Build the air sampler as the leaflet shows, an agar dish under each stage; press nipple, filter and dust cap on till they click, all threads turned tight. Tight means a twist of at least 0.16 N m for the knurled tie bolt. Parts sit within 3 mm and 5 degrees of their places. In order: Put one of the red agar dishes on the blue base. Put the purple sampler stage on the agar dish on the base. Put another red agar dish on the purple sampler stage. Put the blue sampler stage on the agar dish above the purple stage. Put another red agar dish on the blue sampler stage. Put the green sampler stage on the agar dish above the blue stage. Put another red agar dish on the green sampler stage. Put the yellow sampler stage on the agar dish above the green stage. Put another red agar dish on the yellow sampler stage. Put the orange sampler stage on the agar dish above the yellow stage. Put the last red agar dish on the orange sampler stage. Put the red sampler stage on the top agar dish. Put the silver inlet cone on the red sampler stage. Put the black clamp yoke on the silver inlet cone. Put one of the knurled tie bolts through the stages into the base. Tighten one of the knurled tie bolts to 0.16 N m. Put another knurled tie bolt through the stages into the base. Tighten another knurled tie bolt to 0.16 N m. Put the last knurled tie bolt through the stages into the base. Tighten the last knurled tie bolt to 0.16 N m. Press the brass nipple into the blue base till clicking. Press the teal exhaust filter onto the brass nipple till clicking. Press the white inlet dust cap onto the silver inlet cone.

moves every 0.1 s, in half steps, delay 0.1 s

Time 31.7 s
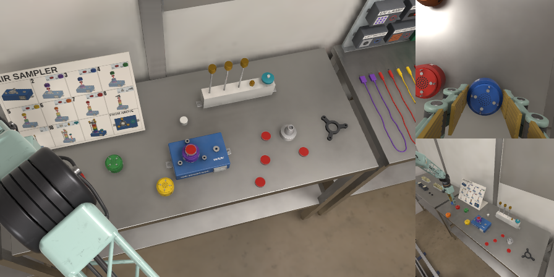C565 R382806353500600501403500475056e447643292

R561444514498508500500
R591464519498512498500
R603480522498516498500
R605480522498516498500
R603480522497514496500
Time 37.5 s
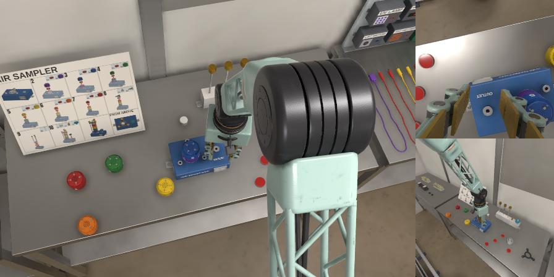C565 R531790370499600500400499505051e540604311

R588548470500474498500
R590548470500474498500
R588550470500476498500
R578544472500480498500
R565540476499482496500
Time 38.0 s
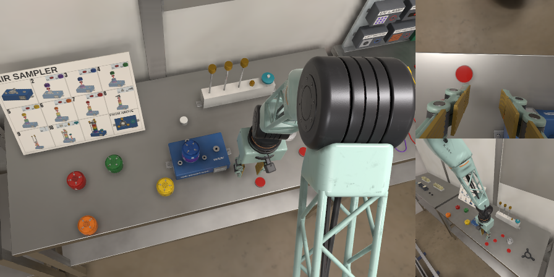C565 R554803362498600500402498482051e557611317

R540532487501488496500
R517524493
R504514497
hold
hold
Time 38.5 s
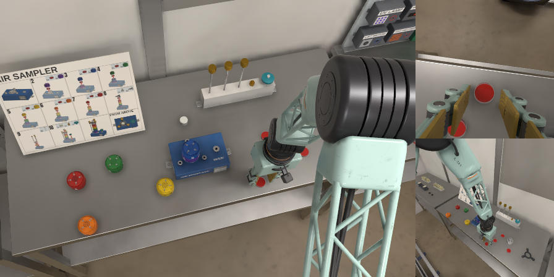C565 R562810360499600501403500475051e560614320

hold
hold
hold
R500512500
R502522502
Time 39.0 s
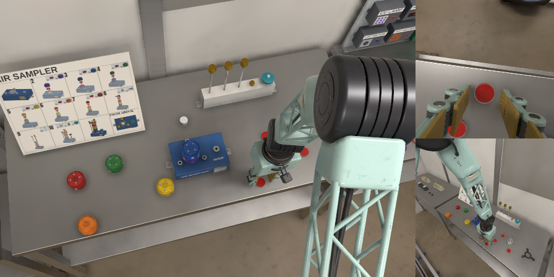C565 R562810360500600501403500475051e560615320

R502526502
R500518500
R500510498500500500500
R500504500
hold
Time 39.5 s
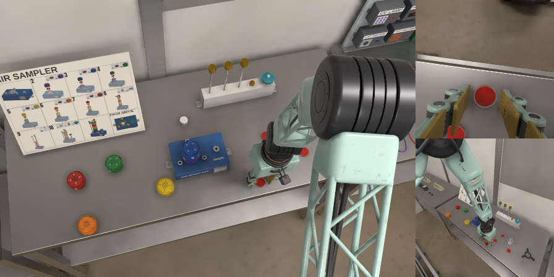C565 R562815360500600500403500475051e560618323

hold
R500500500500500500481
hold
hold
hold
hold
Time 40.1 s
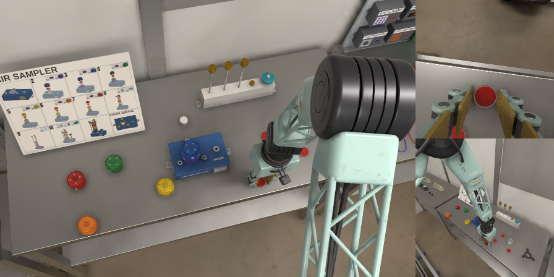C565 R562815360500600500403500475036e560618323

hold
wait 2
R492486501
R479468506
R454448514
R431440524
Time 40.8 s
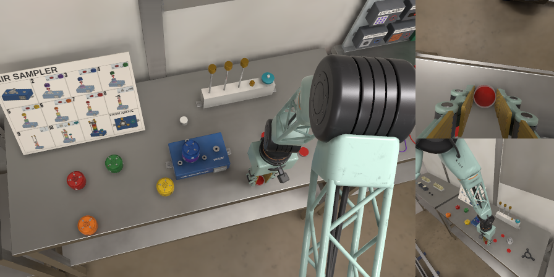C565 R557809361500600501403500475036e556614319

R416438529
R410440530
R408442530
R408444530
R408444530
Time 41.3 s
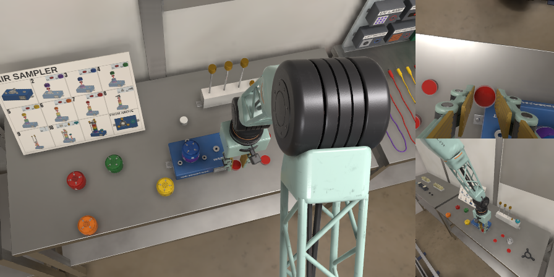C565 R534792369501600500403501475036e539605311

R408446530
R406448533
R404454533
R408472530
R421492526
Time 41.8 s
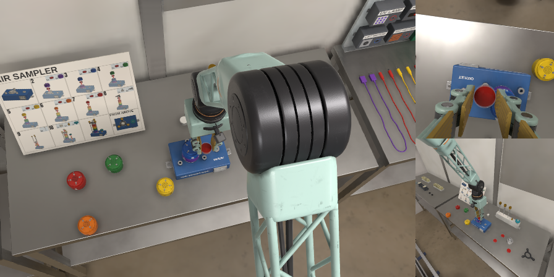C565 R509780377501600500403501475036e525602306

R451514519
R477522508
R494520503
hold
hold
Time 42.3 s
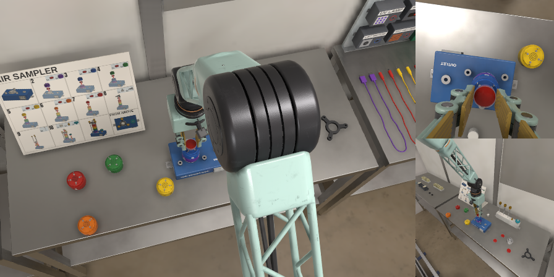C565 R502783379500600500403500475036e521606309

hold
R500508500
R500516500
R500518500
R502514500
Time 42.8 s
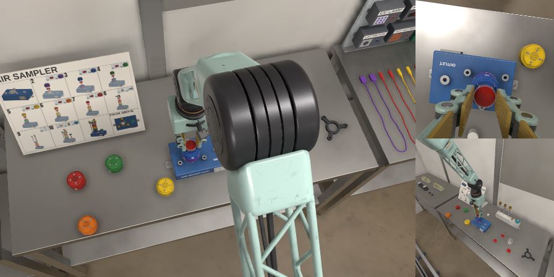C565 R502786379500600500403500475036e521607310

R502510500
R500510500
hold
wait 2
R500500500500500500511
hold
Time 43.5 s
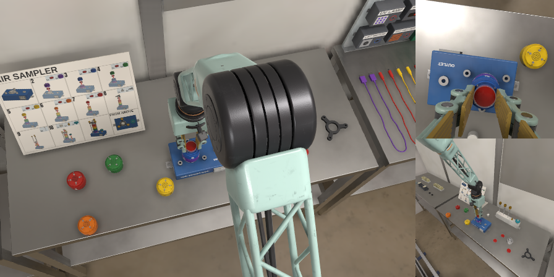C565 R502787379500600500403500475036e521608311

hold
hold
hold
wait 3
R500486500
R494472499500500500524
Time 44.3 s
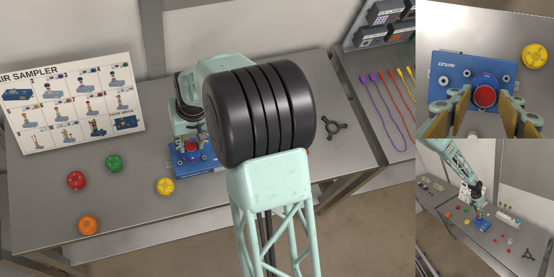C565 R502787379500600500403500475047e521608310

R473462497
R444464496
R417484492
R403506491
R399524489
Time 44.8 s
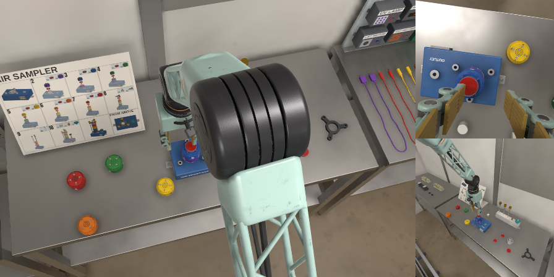C565 R488780378500600500403500475071e512606306

R399530491
R401532491
R401536491
R403534489
R403536489
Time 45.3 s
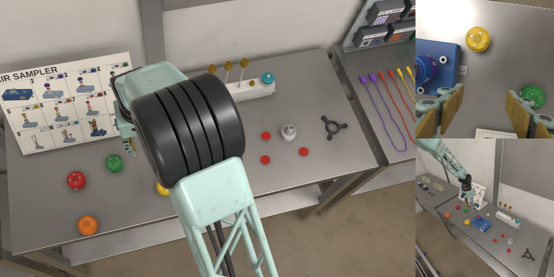C565 R462788375501600500403501475071e494616306

R409538492
R420540494
R434538495
R446538495
R467532498
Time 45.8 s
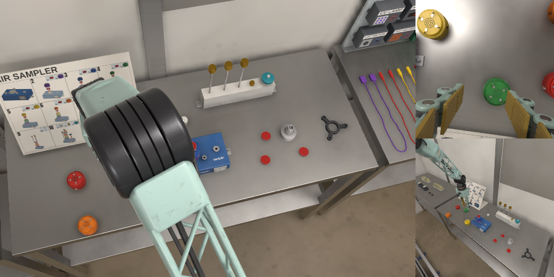C565 R440798373502600500403501475071e480627307

R483526497
R494514499
hold
hold
hold
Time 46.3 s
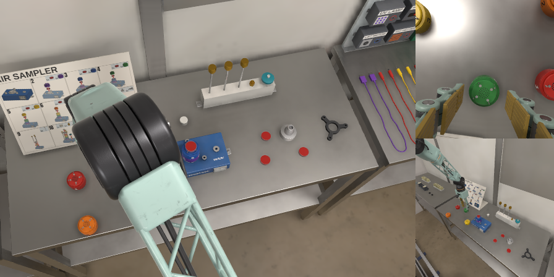C565 R437803373500600500403500475071e478629308

R502512502
R502526502
R500538502
R500538500
R500530500
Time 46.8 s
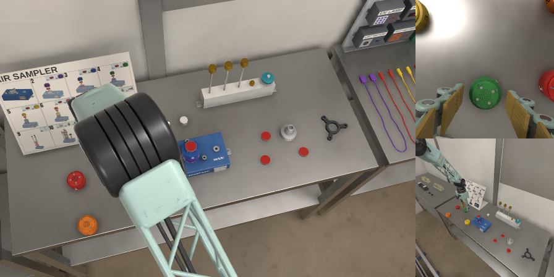C565 R437809373500600500403500475071e477633310

R500520500
R500510500
R500504500
hold
hold
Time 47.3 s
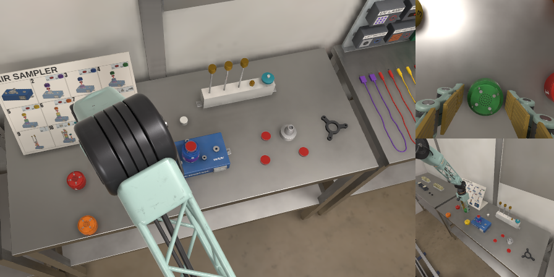C565 R437813373500600500403500475071e477635311

R500498500500500500479
hold
R500500500
hold
hold
hold
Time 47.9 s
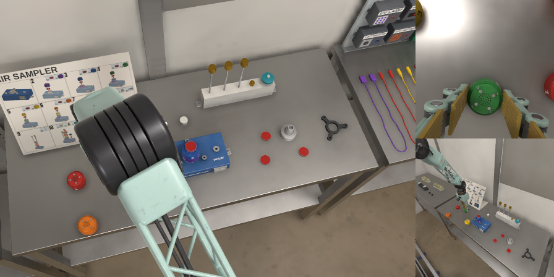C565 R437812373500600500403500475056e477635311

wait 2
R500488500
R506474501
R529456503500498500500
R554448505498494500500
R574444507498494500500
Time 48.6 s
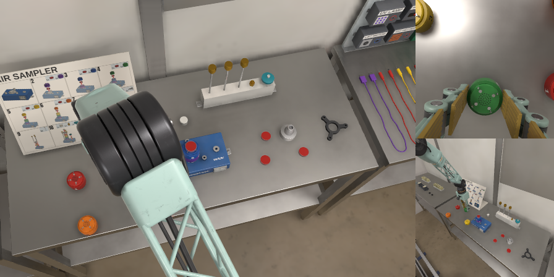C565 R443804373500600501404500473056e482628309

R587446507498494498500
R591448508498494498500
R591446508498492498500
R591446508497492496500
R589446511497492496500
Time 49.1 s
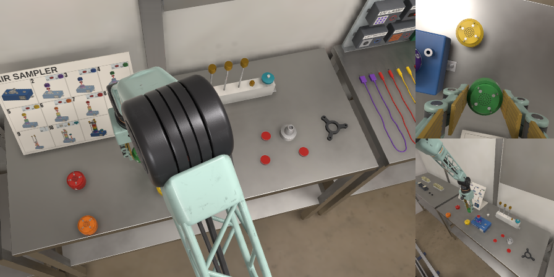C565 R466790376499600501406499466056e499614308

R589448511499494496500
R591448508499494496500
R590446506500492498500
R589448509498492498500
R583456508497494496500
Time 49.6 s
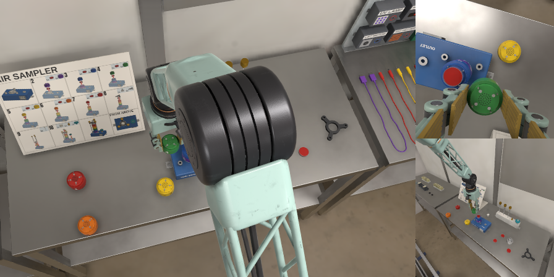C565 R490776378498600501408499460056e516602304

R570470508497496496500
R550500505499496496500
R527530505
R511540502
R502530500
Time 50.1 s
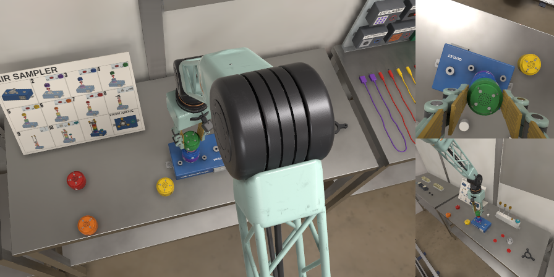C565 R502778379500600500410499457056e522603306

R500512500
hold
hold
hold
hold
R500514500
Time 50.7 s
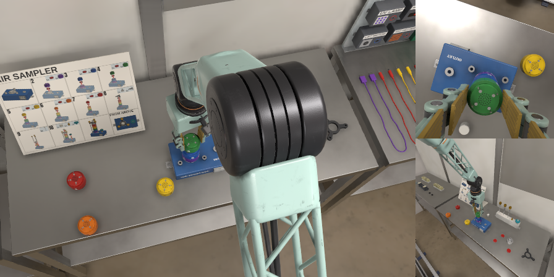C565 R502779379500600500410500457056e522604307

R500526498
R500530500
R500524500
R500518500
R500514500
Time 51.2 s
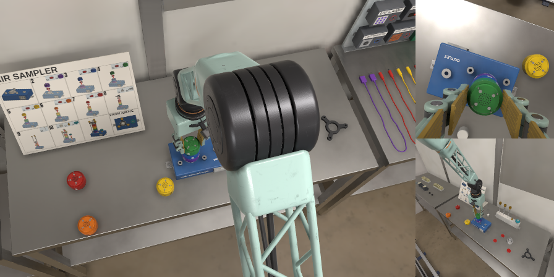C565 R502786379500600500410500457056e521607310

R500506498
R500502500
hold
hold
R500502500500500500513
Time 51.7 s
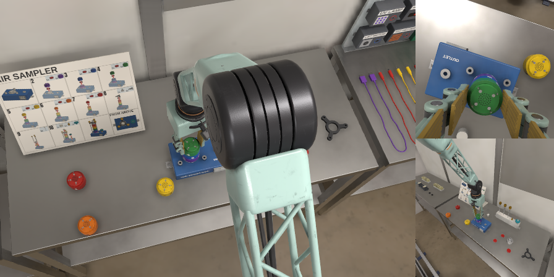C565 R502787379500600500410500457056e521608310

hold
hold
hold
hold
hold
R500482500
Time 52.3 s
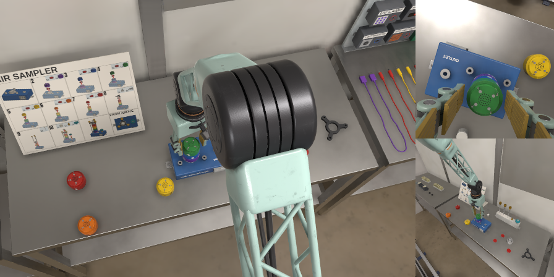C565 R502787379500600500410500457069e521608310

R500462500
R502432500
R506420501500500500482
R528440499498502500500
R553476501498504500500
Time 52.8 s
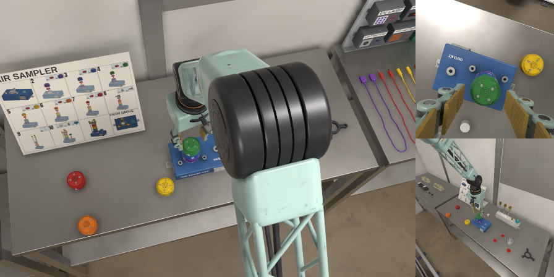C565 R503772379500600501410500457065e524599303

R580516502498506500500
R593538500498508500500
R602550500500510500500
R602552502500508498500
R602550500500508498500
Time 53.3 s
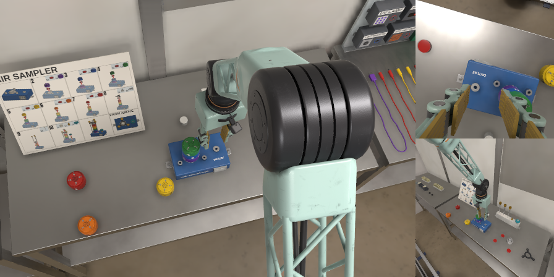C565 R526779379499600500407499464051e539602309

R602550500502508498500
R604550502502508498500
R604550500502508498500
R602552500501508496500
R597552499501508496500
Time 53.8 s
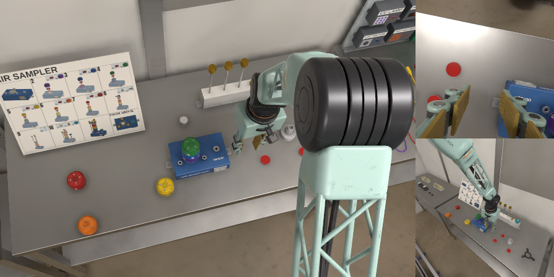C565 R553793380498600500404498471051e556610317

R575562499502506498500
R549570502500504498500
R522560500
R506540499
R500518500
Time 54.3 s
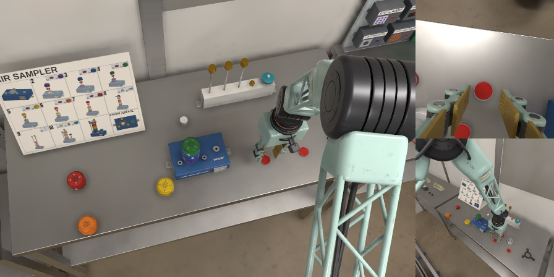C565 R567808380498600499403498474051e564621324

hold
R500500500502500498500
hold
hold
R498512500
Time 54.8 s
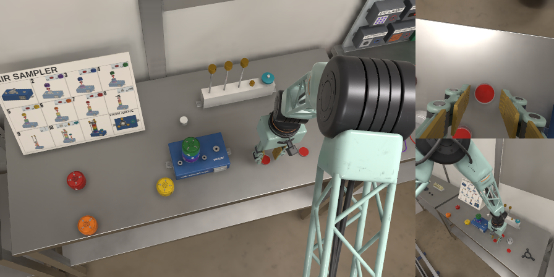C565 R567810380500600500403500474051e564621325

R500524500
R500528502
R500520502
R500508500
R500504500
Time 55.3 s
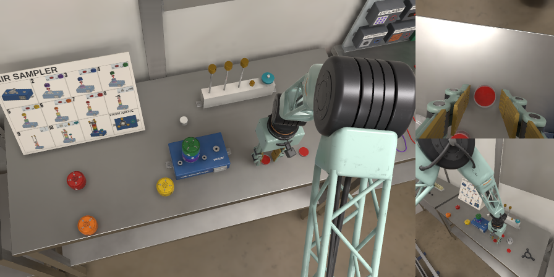C565 R567815380500600500403500474051e564625327

hold
hold
R500500500500500500481
hold
hold
hold
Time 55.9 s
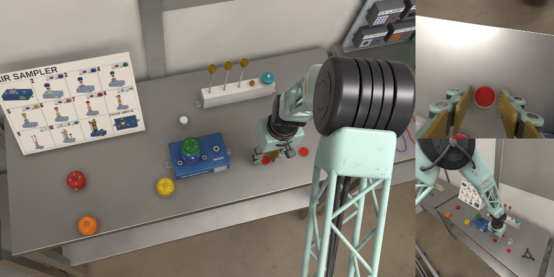C565 R567815380500600500403500474037e564625327

hold
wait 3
R500486500
R500466500
R496436499
R488416500
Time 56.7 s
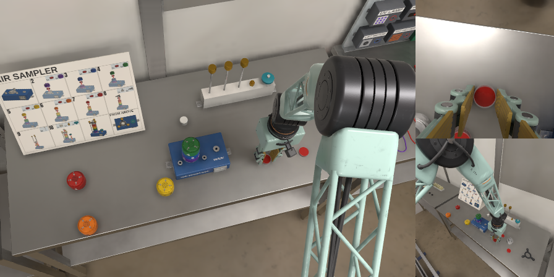C565 R567810380500600501403500474037e563619323

R461416499
R433428500
R411446500
R403454501
R400460499
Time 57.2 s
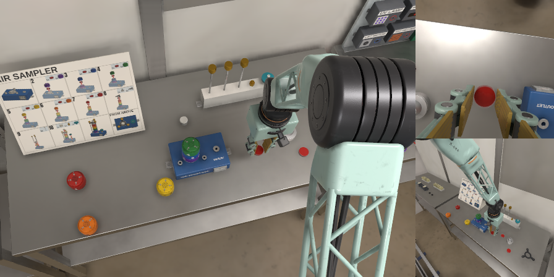C565 R552791380501600501403501475037e550607314

R400460499
R402460499
R402462499
R400460499
R401458501
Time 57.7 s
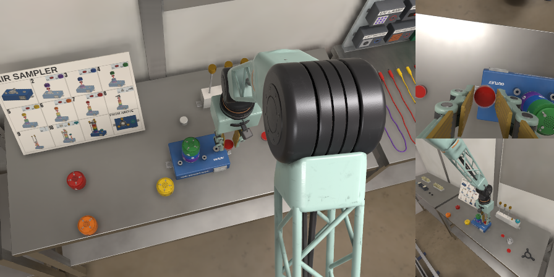C565 R526780379501600500403501474037e534601307

R405462501
R413470499
R431486500
R451504498
R474520501
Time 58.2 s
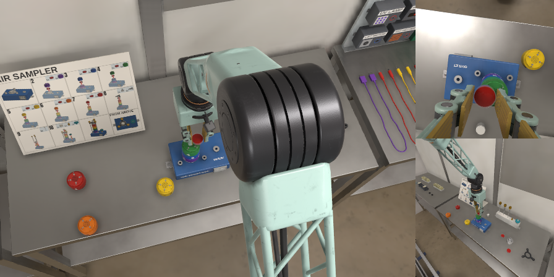C565 R504773379501600500403501474037e523600304

R492524501
R502516502
hold
hold
hold
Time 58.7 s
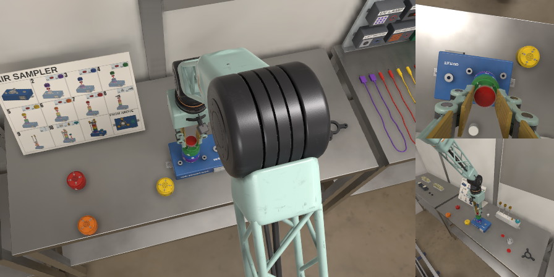C565 R502776379500600500403500474037e522602305

R500510500
R500516500
R500518500
R500512500
R500510500
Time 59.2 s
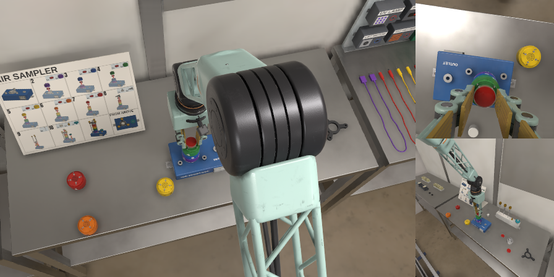C565 R502779379500600500403500474037e522604307

R500510500
hold
hold
R500502500500500500511
hold
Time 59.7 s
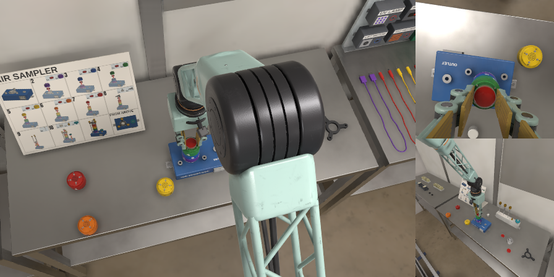C565 R502781379500600500403500474037e522605307

hold
hold
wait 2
R500488500
R497476496500502500524
R489472484500504500500
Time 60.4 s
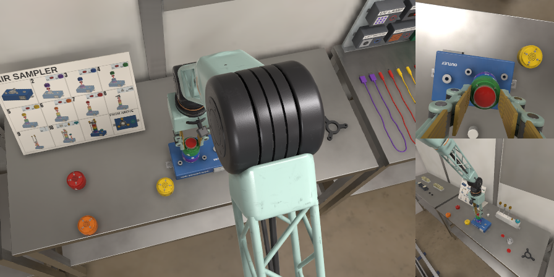C565 R502779379500600500403500474048e522603306

R476478470500508500500
R458486448500516500500
R443492431500520500500
R437494422500522500500
R439498421498522500500
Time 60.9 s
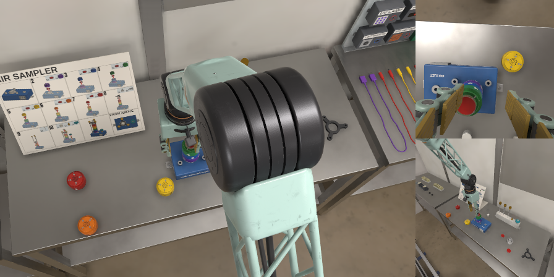C565 R492775367500600501401500487072e515596297

R450522434496518501500
R461550450496514501500
R477578472
R490592488
R497592496498502502500
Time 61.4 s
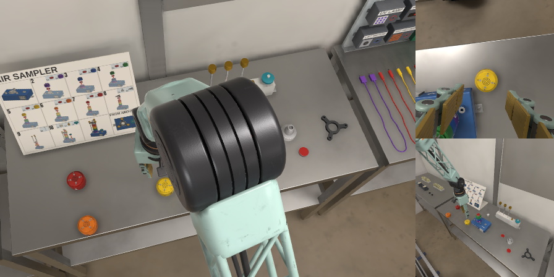C565 R481787353501600500400501500072e505602299

R500580500
R502554500
R500534502
R500516500
hold
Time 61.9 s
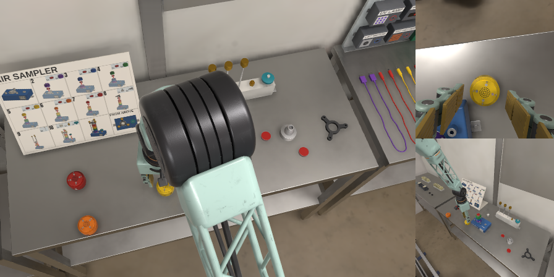C565 R481803353500600500400500501072e502612307

hold
hold
hold
R500512500
R500524502
R500536502
